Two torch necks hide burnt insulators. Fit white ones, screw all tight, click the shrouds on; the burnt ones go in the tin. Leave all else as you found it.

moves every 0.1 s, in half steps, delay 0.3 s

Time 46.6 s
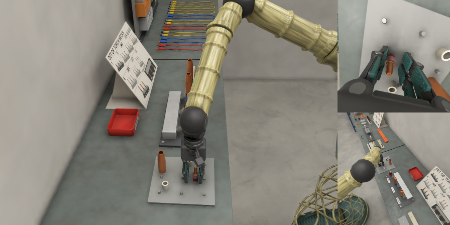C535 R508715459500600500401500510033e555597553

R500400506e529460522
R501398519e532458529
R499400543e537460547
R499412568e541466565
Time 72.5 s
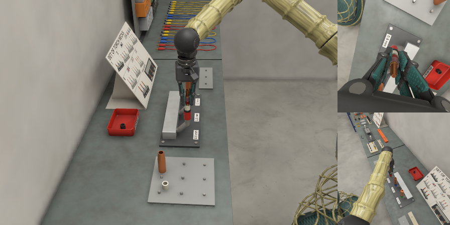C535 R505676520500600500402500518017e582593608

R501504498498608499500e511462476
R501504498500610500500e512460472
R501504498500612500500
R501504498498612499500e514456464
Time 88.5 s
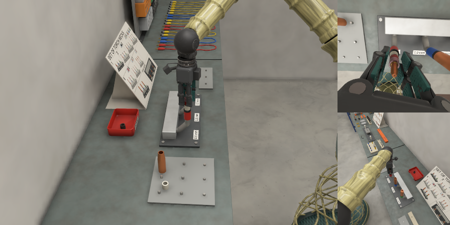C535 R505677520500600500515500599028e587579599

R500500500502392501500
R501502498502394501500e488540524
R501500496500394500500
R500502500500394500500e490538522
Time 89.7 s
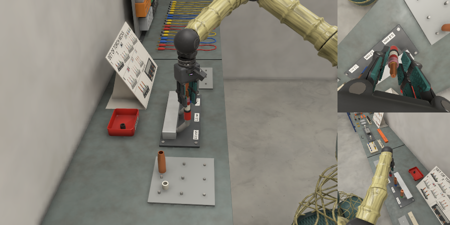C535 R505677520500600500423500436028e580603612

R500500500500394500500
R500500500500394500500e495528511
R500498500499394502500
R502500501502406501500
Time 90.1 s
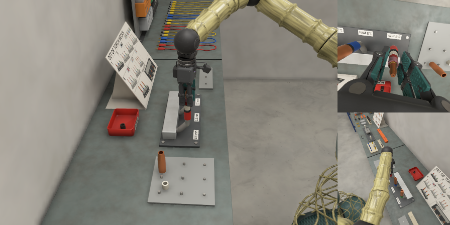C535 R505677520500600500492500400028e578608614

R502500499502446501500e497512503
R501500496500482500500
hold
hold
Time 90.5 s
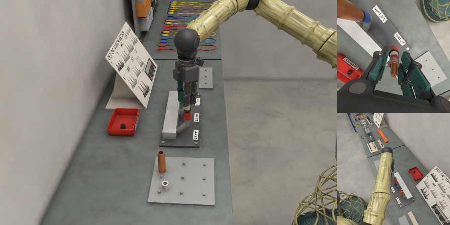C535 R506677520500600500552500414028e577612616

R500500500500522500471
R501500498500548500500
R501498498500576500500e505484497
R501498498500596500500
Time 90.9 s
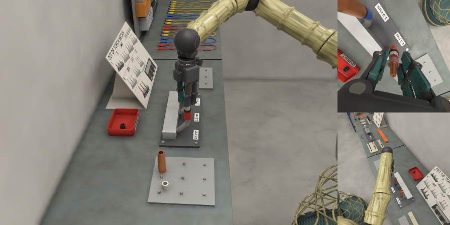C535 R505677520500600500548500412028e577612616

R501498498498606499500e506478493
R501500498498606499500
R501500498498606499500e506476491
R501500498500606500500e504478491
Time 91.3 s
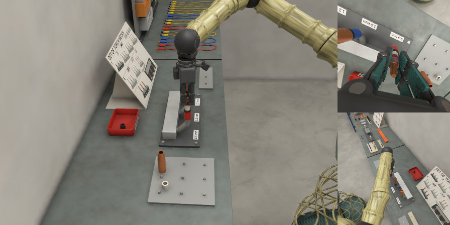C535 R505677520500600500484500401016e578608614

R501500498498606499500
R501500496498606499500e507472489
R501500496500608500500
R501500496500608500500e507472487
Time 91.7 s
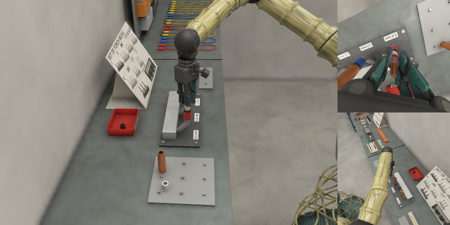C535 R505677520500600500418500442016e580602613

R501500496498606499500
R499500498498606499500e508470484
R499500498498606499500
R499500498498606499500e509468482
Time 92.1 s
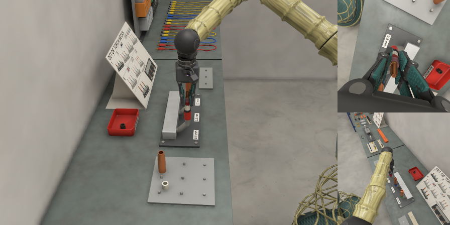C535 R505677520500600500402500518016e582596610

R499500498500608500500
R499500498500610500500e511464476
R499500498498610499500
R499500498498612499500e512458470
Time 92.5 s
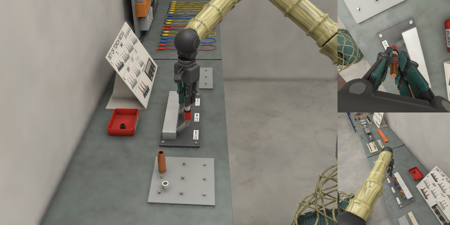C535 R505677520500600500445500583016e584588605

R499498498500614500500e513456466
R499498498500612500500
R499498498500612500500e515452458
R499498498500612500500
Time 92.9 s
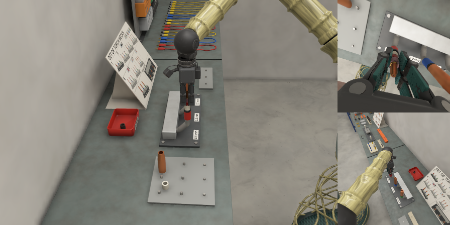C535 R505677520500600500524500597016e587579599

R499498498500610500500e516450448
R499498498500612500500
R499498498500612500500e517450436
R499498498500612500500e517454434
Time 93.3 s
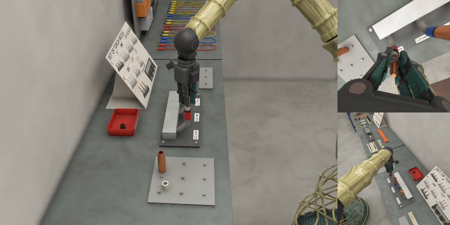C535 R505677520500600500588500547016e590569589

R499498498500594500500
R499498498500552500500
hold
hold
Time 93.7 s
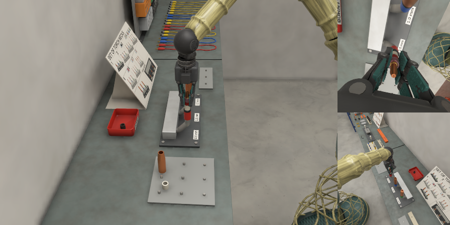C535 R505677520500600500596500471016e594559575

R499498498502476501512e495510519
R499498498502450501500
R499498498500424500500e488534553
R502500499500402500500
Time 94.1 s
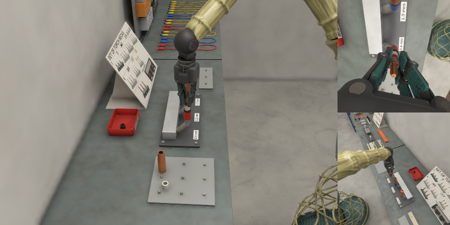C535 R505677520500600500595500470016e594559575

R500500500500392500500e484550568
R500500500500390500500
R500502500500390500500e483552558
R501500498500390500500
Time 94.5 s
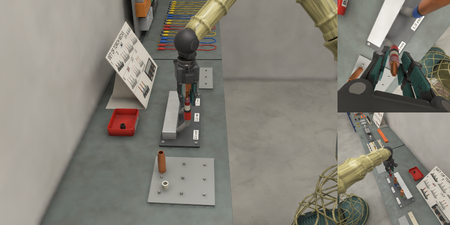C535 R505676519500600500594500535028e591567586

R501500498500392500500e484550545
R501500498500392500500
R500502500500392500500e486548538
R500500500502392501500e485548533
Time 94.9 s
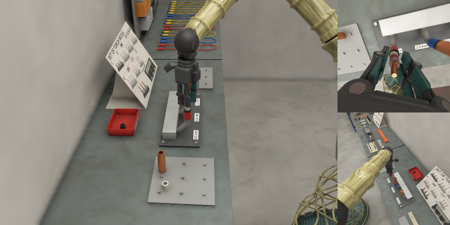C535 R505677519500600500538500592028e587577597

R501500498502392501500
R501500498500390500500e489540526
R501500498500392500500
R502500501500392500500e489540524
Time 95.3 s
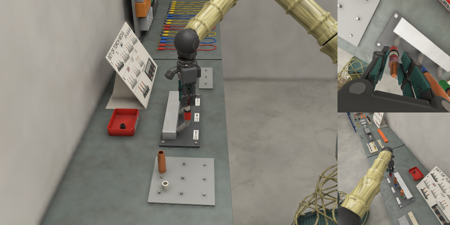C535 R505677520500600500459500591028e584587604

R501500498500392500500
R501502498502392501500e489536518
R501500498502394501500
R500500500500396500500e492532514
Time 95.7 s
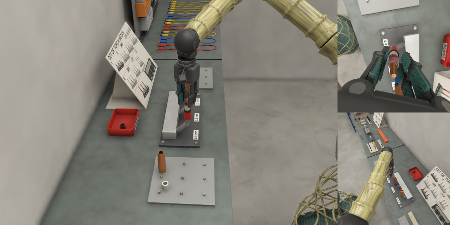C535 R505677519500600500406500533028e582595609

R500500500500396500500
R502500501500396500500e493530513
R502500499500396500500
R501500498500396500500e493528511
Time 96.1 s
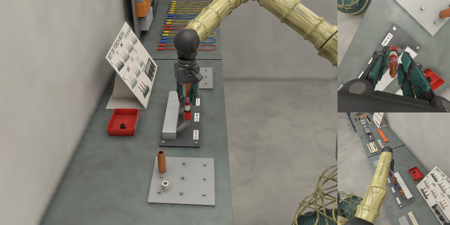C535 R505677519500600500410500456028e580602612

R501500498501396502500
R500500500501396502500e495526511
R502498501500396500500
R500500500500396500500e494526509
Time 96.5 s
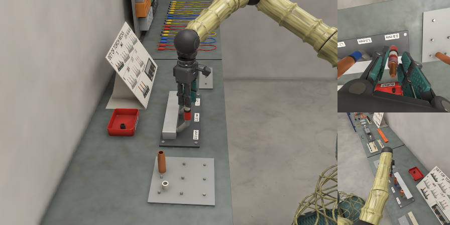C535 R505677519500600500466500406028e578607614

R500500500502420501500
R501500498500460500500
R501498498500490500500
hold
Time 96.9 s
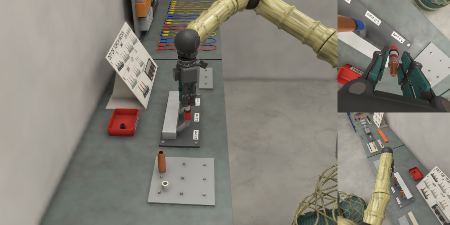C535 R505677520500600500536500407028e577612616

hold
R501500498500524500471
R501500498500548500500e501494496
R501500498500574500500
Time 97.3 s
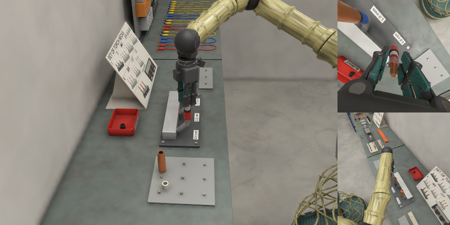C535 R505677520500600500541500409028e577612616

R501500498498594499500e503484495
R501500498498604499500
R501500498498604499500e506476491
R501500496500604500500
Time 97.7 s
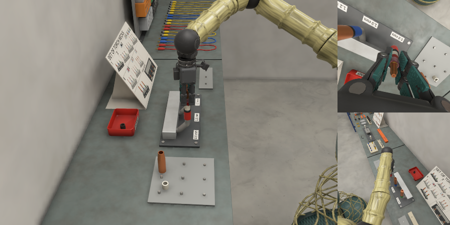C535 R505677520500600500490500400017e578609615

R501500496498606499500e506476491
R501500496498606499500
R499500496498604499500e505476489
R499500496498604499500
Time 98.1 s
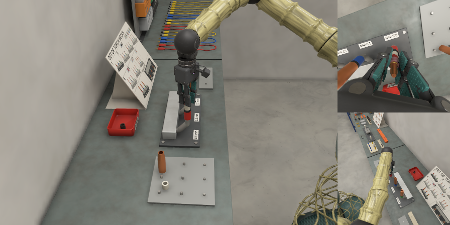C535 R505677520500600500423500437017e580603613

R499500496498606499500e507474487
R499500496498606499500
R499500496498606499500e508470486
R499500496498606499500
